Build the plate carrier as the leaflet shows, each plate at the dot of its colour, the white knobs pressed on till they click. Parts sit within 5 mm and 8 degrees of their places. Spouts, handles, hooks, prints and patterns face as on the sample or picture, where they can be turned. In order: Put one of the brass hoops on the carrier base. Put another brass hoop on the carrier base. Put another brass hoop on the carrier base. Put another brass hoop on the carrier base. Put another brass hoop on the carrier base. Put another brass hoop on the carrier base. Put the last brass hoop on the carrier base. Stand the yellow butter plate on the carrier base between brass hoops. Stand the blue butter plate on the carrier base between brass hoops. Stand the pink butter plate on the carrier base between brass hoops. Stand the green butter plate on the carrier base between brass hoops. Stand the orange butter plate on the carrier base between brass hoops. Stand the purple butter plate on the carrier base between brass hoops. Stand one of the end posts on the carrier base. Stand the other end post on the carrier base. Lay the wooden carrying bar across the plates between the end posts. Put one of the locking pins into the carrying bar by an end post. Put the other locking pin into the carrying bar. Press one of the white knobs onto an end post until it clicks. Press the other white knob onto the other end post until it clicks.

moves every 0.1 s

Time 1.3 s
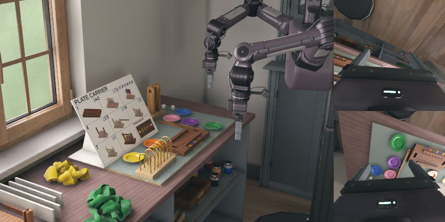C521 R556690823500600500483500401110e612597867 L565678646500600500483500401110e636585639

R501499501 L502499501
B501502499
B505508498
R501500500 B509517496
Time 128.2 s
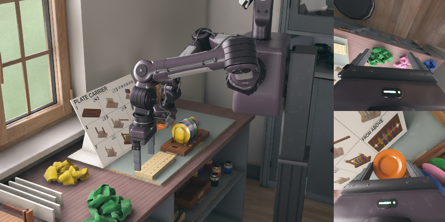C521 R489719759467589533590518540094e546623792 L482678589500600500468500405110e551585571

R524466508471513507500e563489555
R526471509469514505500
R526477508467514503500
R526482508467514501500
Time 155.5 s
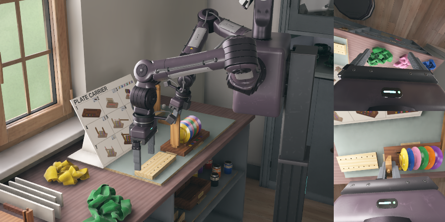C521 R509707740477597513550500586013e548602790 L482678589500600500468500405110e551585571

R502510500
R501513501
R501515501499500500500
R501516501
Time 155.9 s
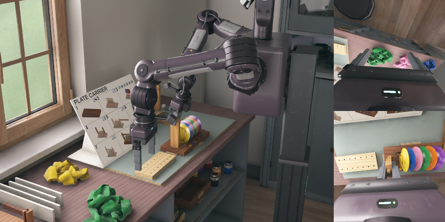C521 R509710740477596514550500586013e547604790 L482678589500600500468500405110e551585571

R501513501
hold
hold
R502506501
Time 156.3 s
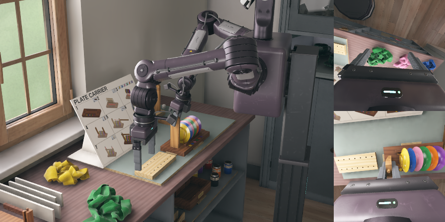C521 R509710740477596513550500586013e547605790 L482678589500600500468500405110e551586571

R502501501499500500515
R502500501
hold
R502500500
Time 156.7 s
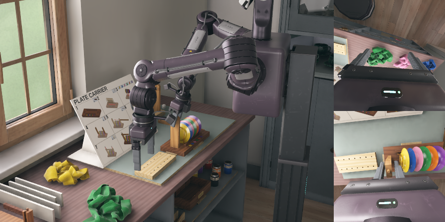C521 R509711741477597513550501586028e547605790 L482678589500600500468500405110e551586571

hold
hold
hold
hold
R502493500
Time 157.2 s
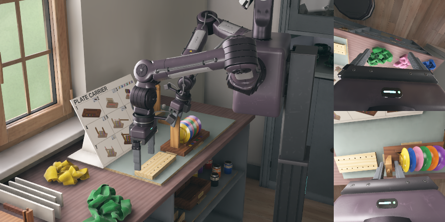C521 R509710740477597513550501586028e547605790 L482678589500600500468500405110e551585571

R504486499
R506478499500501500500
R507473501500502500506
R504469505499506501500
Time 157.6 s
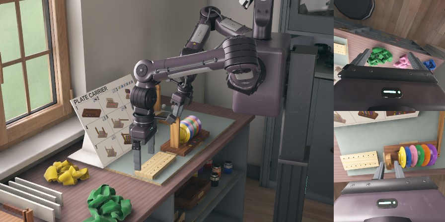C521 R511700740477596513553501585028e550600791 L482678589500600500468500405110e551585571

R502468512497511501500
R499473524496518502500
R495480533494525503500
R493489540493530504500
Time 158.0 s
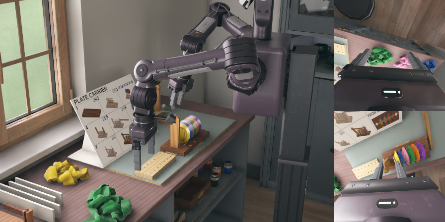C521 R509689751477597513576510564034e561596799 L482678589500600500468500405110e551585571

R492496545492534505500e527507520
R492500546492535505500
R492500546492535504500
R492500545492535504500
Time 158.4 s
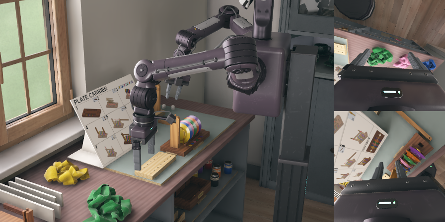C521 R505689772478597513597521514034e573601808 L482678589500600500468500405110e551585571

R492500545493535505500
R493500546493535505500
R493500546492535505500e514506506
R492499545492535505500
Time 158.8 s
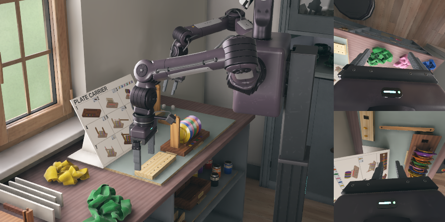C521 R501689792478597513587526459034e582605812 L482678589500600500468500405110e551585571

R491499545492535505500
R491500545492535505500
R492500545493535505500
R492499545493535505500
